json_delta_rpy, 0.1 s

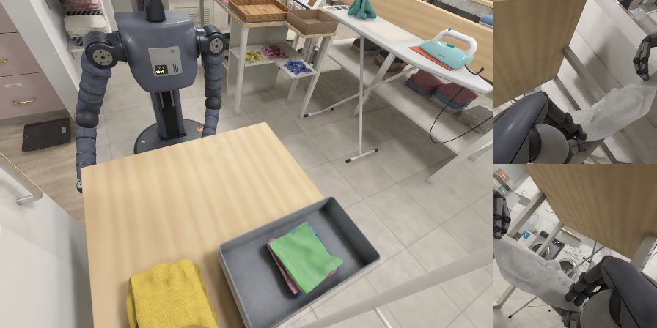R 512 -302 469, 62 49 -61, 48 38 79, 11, tips 15 31 125, 21 56 126, 4 58 125, -12 57 122, -28 59 109. L 508 -69 473, 60 -51 -62, -47 40 -79, 0, tips 15 -40 125, 22 -50 126, 4 -49 126, -12 -47 122, -28 -49 109. Base. Camera 1082 -160 1389, -52 36 -77, 44 89 12

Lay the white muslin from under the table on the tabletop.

{"right": {"position": {"x": -0.5, "y": -0.7, "z": 0.7}, "grip": 0.01, "thumb": {"thumb_x": -0.2, "thumb_y": 2.0, "thumb_z": 0.0}, "index": {"index_x": 0.5, "index_y": -2.1, "index_z": -0.4}, "middle": {"middle_x": 0.0, "middle_y": -1.6, "middle_z": 0.0}, "ring": {"ring_x": 0.0, "ring_y": -1.9, "ring_z": 0.0}, "little": {"little_x": -0.1, "little_y": -1.6, "little_z": 0.0}}}
